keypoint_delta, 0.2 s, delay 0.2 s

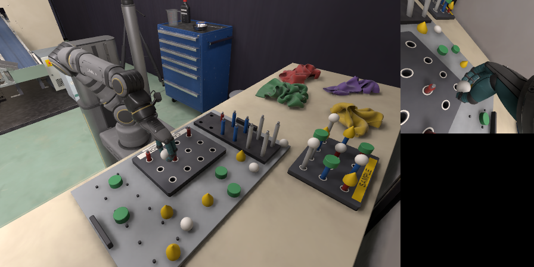R -105 408 434, 0 100 0, 72 0 -70, 26, tips 13 20 104, 21 58 105, 5 59 105. Base. Camera 514, -1 61 79, 100 1 0

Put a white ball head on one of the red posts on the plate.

R515504552510499492488500512t501507498i499496499m500497499
